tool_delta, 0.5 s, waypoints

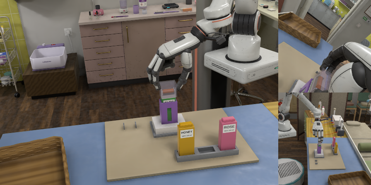R 71 499 1066, -19 98 -3, -97 -20 -11, 53, tips 22 30 176, 34 105 178, 9 105 178, -14 61 79, -31 59 72. Base. Camera 1516, -3 44 90, 100 7 0

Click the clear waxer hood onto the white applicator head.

R499494532500500500485t504537489i498481496m499483495r500500500l501500501 B500500500
